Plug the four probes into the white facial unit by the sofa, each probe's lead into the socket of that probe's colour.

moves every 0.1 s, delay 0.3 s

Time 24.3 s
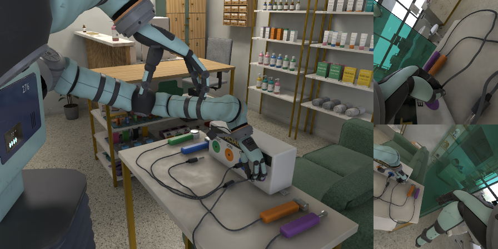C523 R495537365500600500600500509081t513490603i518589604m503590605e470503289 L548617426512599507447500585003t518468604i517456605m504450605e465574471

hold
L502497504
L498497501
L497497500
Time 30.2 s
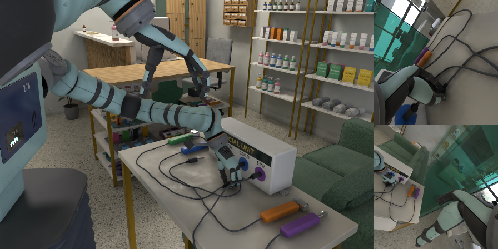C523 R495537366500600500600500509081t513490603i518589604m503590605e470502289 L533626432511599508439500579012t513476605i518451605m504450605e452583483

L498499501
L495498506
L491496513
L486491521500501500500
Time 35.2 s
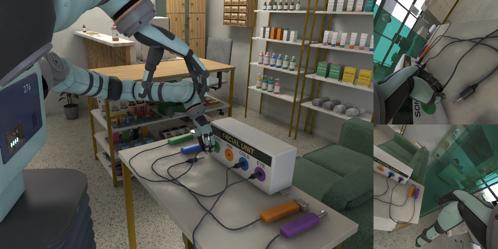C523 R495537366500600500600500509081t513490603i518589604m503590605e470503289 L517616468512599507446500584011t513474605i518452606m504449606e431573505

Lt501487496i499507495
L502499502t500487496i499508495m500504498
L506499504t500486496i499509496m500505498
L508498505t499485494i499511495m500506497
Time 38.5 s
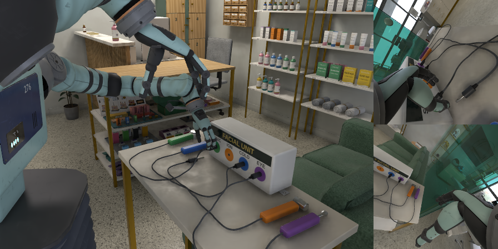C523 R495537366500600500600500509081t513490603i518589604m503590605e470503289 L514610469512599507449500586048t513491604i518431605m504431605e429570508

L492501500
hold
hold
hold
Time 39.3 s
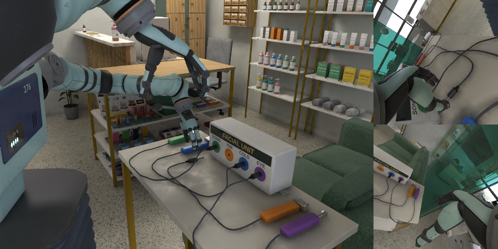C523 R495537366500600500600500509081t513490603i518589604m503590605e470503289 L505612470512599506455500589048t512491604i518431605m504431605e422569511

L501521496t500496500i500505500m500505500
L501514495t500496500i500505500m500505500
L500507496t500496500i500505500m500505500
Lt500496500i500505500m500505500
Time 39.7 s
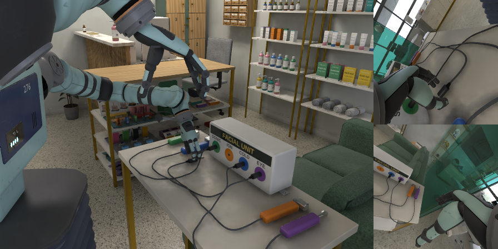C523 R495537366500600500600500509081t513490603i518589604m503590605e470503289 L505623470513599506456500590036t513485604i518437605m504437605e422575508

Lt500496500i500505500m500505500
Lt500496500i500505500m500505500
Lt500496500i500505500m500505500
Lt500495500i500505500m500505500
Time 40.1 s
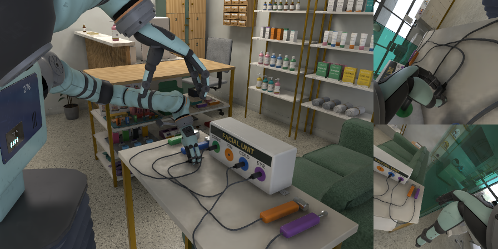C523 R495537366500600500600500509081t513490603i518589604m503590605e470503289 L505626468513599506456500590025t513480605i518443605m504443605e422577507

Lt500495500i500505500m500505500
Lt500495500i500506500m500505500
Lt499500500i500506500m499500500
Lt500495499i500504499m500502499
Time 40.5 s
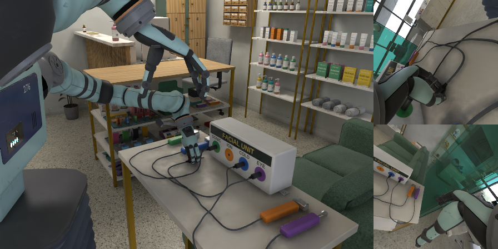C523 R495537366500600500600500509081t513490603i518589604m503590605e470503289 L505626468513599506456500590015t513476605i518448606m504448605e422577507

Lt501486496i499509497m500506498
Lt502479493i499513495m500508497
Lt502478492i499513494m500508497
L500499500
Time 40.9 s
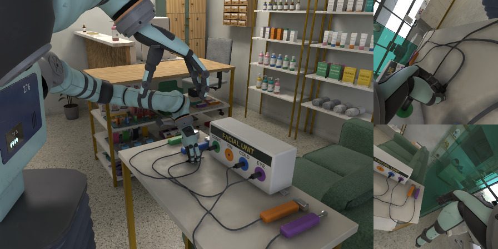C523 R495537366500600500600500509081t513490603i518589604m503590605e470503289 L505626468513599506456500590013t512475605i518451606m503450606e422577507

hold
hold
L499491499
L499481499
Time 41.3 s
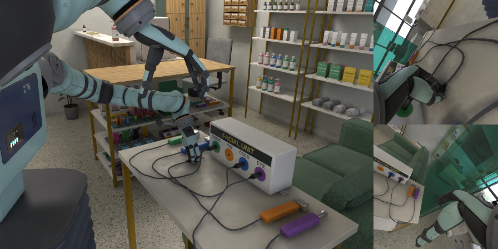C523 R495537366500600500600500509081t513490603i518589604m503590605e470503289 L506626469513599506456500590011t513474605i517451605m503451606e422577507

L500470498500499500500
L502464494500498500500
L510467483500496500500
L519476470500495500500
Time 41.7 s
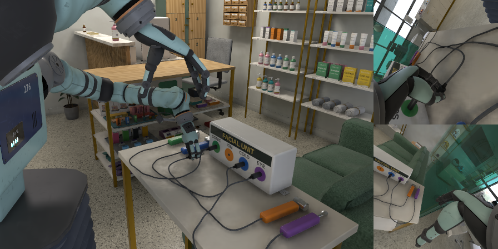C523 R495537366500600500600500509081t513490603i518589604m503590605e470503289 L506621468513599506456500590011t513474605i517451605m503451606e422575508

L525488462500495500500
L526499462500496500500
L523510474500497500500
L518517489499497499500
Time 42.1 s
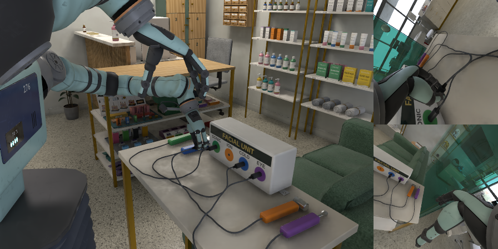C523 R495537366500600500600500509081t513490603i518589604m503590605e470503289 L512609459512599507450500587011t513474605i517451605m503451606e429570508

L514513500
L510505505
L506500504
hold
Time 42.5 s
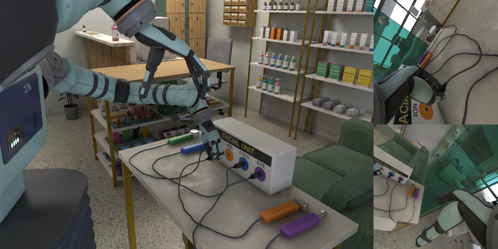C523 R495537366500600500600500509081t513490603i518589604m503590605e470503289 L522615451512599507446500584011t513474605i517451605m503451606e440574500

hold
hold
L500498499
L502499499
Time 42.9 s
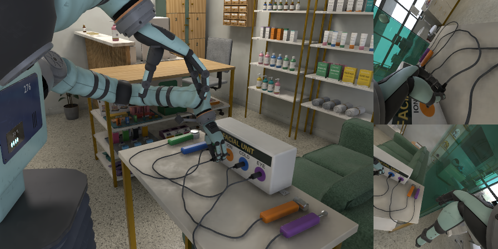C523 R495537366500600500600500509081t513490603i518589604m503590605e470503289 L525615452512599507446501584011t513474605i517451605m503451606e442575498

L504499501
L504498503
L504498504501502499500
L504499505502504498500
L506499505
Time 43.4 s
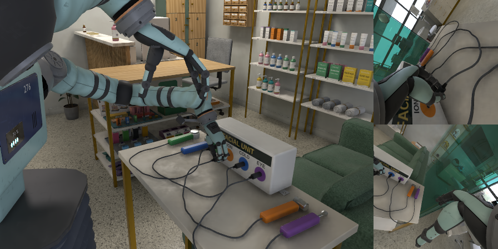C523 R495537366500600500600500509081t513490603i518589604m503590605e470503289 L526616452512599507446501584011t513474605i517451605m503451606e443575498

L507498505
hold
hold
hold
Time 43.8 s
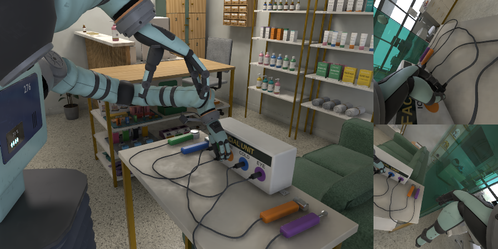C523 R495537366500600500600500509081t513490603i518589604m503590605e470503289 L528616454514599508450500586010t513474605i517451605m503451606e444575497

L499499500t501484495i500510497m501506498
L498499499t500495499i500503499m500502499
L496499498500499501500t500501500i500499500m500499500
L493499497500498501500t500501500
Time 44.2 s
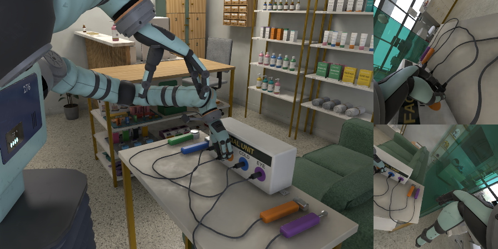C523 R495537366500600500600500509081t513490603i518589604m503590605e470503289 L529616455514599508450500586011t513474605i517451605m503451606e445575496

L491499495500498501500t501502500i500498500m500498500
L491499495499498501500t501502500i500498500m500498500
L494499497t501505499i500495499m500494499
Lt500503500i500495500
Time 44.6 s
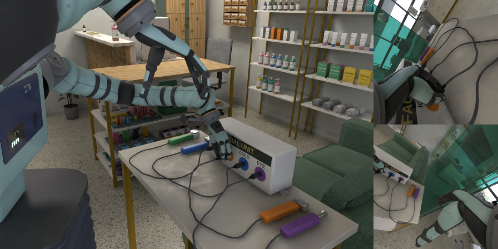C523 R496537366500600500600500509081t513490603i518589604m503590605e470503289 L528616454513599508448500585014t512475605i517449606m503449606e444575497

Lt500501500m500497500
Lm500499500
Lt500496500i500503500m500503500
Lt500493500i500506500m500506500
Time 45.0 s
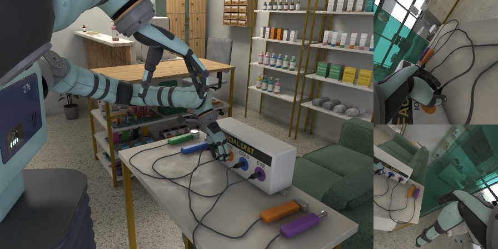C523 R495537366500600500600500509081t513490603i518589604m503590605e470503289 L526616453512599507447500585023t513479605i517444605m503443605e443575498

hold
Lt500495500i500506500m500506500
Lt500499500i500506500
Li500506500m501501500
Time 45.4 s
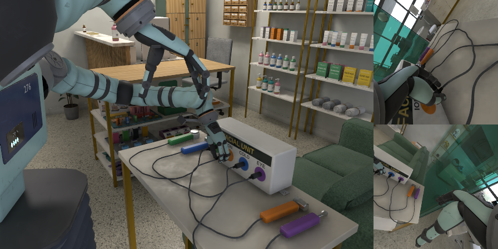C523 R495537366500600500600500509081t513490603i518589604m503590605e470503289 L526616453512599507447500585015t513475605i517447606m503447606e443575498

Li500507500m501500499
Lt500493498i500504498m501504498
Lt501482494i500509495m500508497
Lt503473489i499514492m500511496
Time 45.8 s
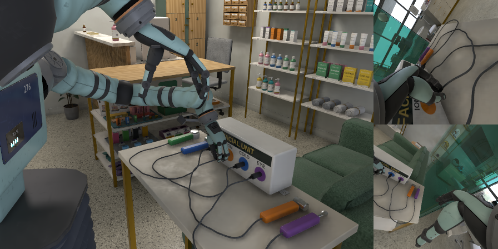C523 R495537366500600500600500509081t513490603i518589604m503590605e470503289 L526616453512599507447500585011t513474605i517453606m503449606e443575498

Lt501480492i499511495m500508497
L502499501
L504499503t501481492i499511495
L506498505t501479491i499513494m501509496
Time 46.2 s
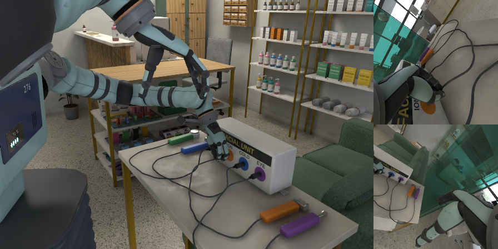C523 R495537366500600500600500509081t513490603i518589604m503590605e470503289 L526616453512599507447500585004t514470604i517456604m503450605e443575498

L507498506t501477489i500515492m501510495
L508499506t501476488i501516492
L509499507
L508498507i501515493
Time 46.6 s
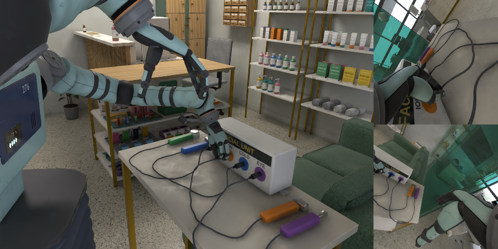C523 R495537365500600500600500509081t513490603i518589604m503590605e470503289 L527616454512599507447500585004t515469604i515455605m504450605e444575497

L507497506
hold
L506497505
hold
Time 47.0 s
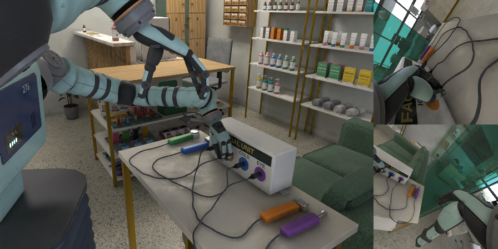C523 R495537365500600500600500509081t513490603i518589604m503590605e470503289 L530616455511599507447500585003t518468603i518455605m505450605e445575496

hold
L501497502
L498497500
L497497499
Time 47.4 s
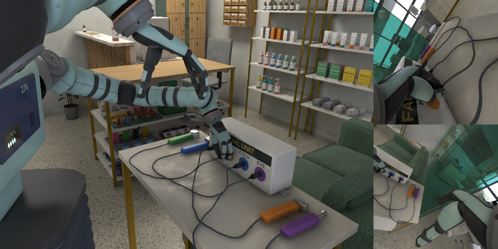C523 R495537365500600500600500509081t513490603i518589604m503590605e471503289 L530616455511599507447500585003t519468603i519455605m505450605e446575495

L496497499
hold
hold
hold
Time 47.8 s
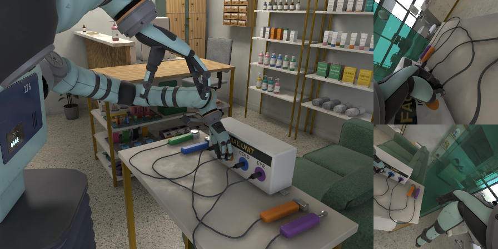C523 R496537366500600500600500509081t513490603i518589604m503590605e471503289 L529617455512599507447500585002t517468603i519456605m505450605e445575496

hold
L498496499t500478490
Lt498488495i499506497m499504498
L498495499t497507501i499490501m499491500
L498494499t496521501i500479501m499482500
L498489498t496524501i500478500m500483500
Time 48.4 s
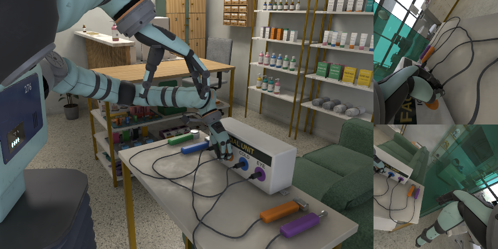C523 R495537366500600500600500509081t513490603i518589604m503590605e470502289 L529617455512599507447500585002t516467603i519456605m504450605e444575497

L496483497t498520500i499483500
L492475495t499508500
L487469492t500502500i499497500
L479465487e495487509
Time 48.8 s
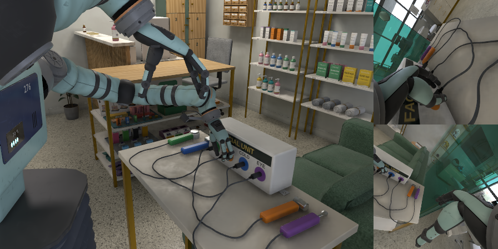C523 R495537366500600500600500509081t513490603i518589604m503590605e470502289 L528614455512599507447500585034t513483605i519438606m503435606e444574497

L472464482
L468466480
L467469479500500501500
L470472480
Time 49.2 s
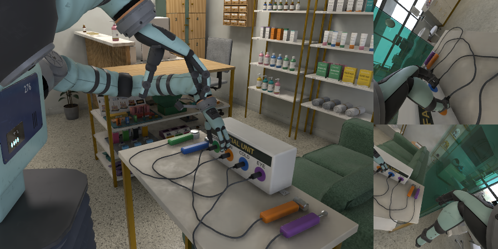C523 R495537366500600500600500509081t513490603i518589604m503590605e470502289 L523602451512599508447500584048t512491605i518430605m503431606e443568501

L474476483
L480482487
L486487491
L492493495
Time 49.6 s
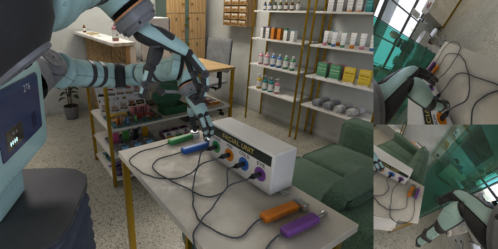C523 R495537366500600500600500509081t513490603i518589604m503590605e470502289 L510588443512599508446500584048t512491605i518430605m504431606e439561506

hold
hold
hold
hold
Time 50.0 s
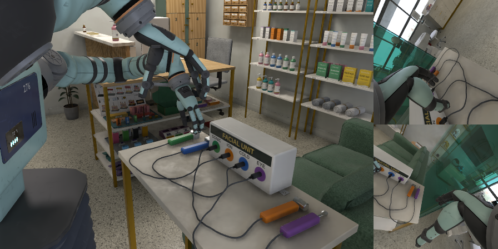C523 R495537366500600500600500509081t513490603i518589604m503590605e470502289 L503583439512599508446500584048t512491605i518430605m504431606e439557507

hold
hold
hold
hold
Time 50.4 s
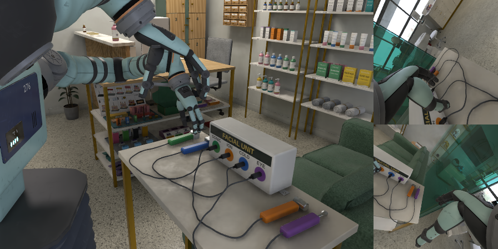C523 R495537366500600500600500509081t513490603i518589604m503590605e470502289 L504583439511599508446500584048t512491605i518430605m504431606e439557507

hold
hold
hold
hold
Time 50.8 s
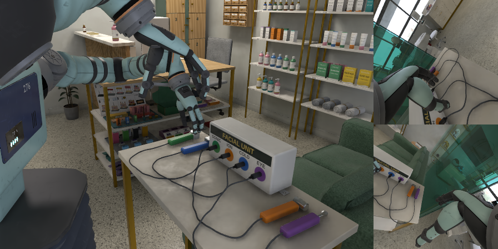C523 R495537366500600500600500509081t513490603i518589604m503590605e470502289 L503583439511599508446500584048t512491605i518430605m504431606e439557507

hold
hold
hold
hold
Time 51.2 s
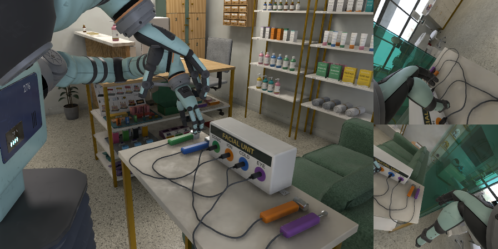C523 R495537366500600500600500509081t513490603i518589604m503590605e470502289 L503583439511599508446500584048t512491605i518430605m504431606e439557507

done
